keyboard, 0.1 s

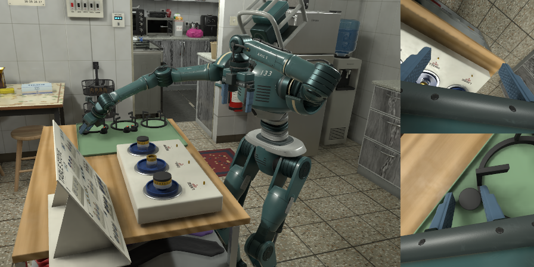R -534 605 1605, -59 77 24, 36 -1 93, 42. L 140 336 1202, 0 100 0, 62 0 -78, 110. Base. Camera 632, 1 35 94, 100 -4 0

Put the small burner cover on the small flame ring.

R> x16
